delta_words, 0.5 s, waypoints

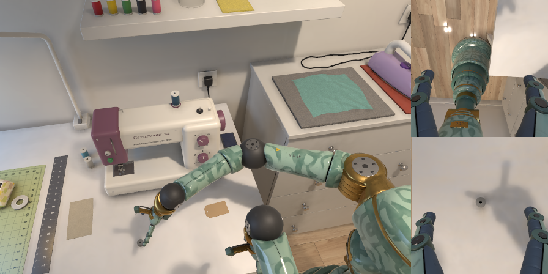R -177 816 393, -54 84 -10, -18 0 98, 83, tips 0 -50 96, 0 49 97. L 108 668 246, 0 100 0, -19 0 98, 83, tips 0 50 96, 0 -49 97. Camera 922, 0 73 68, 100 0 0

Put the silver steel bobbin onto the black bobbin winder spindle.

R right 1 down 31 tipaway 0 L down 32 tipaway 0
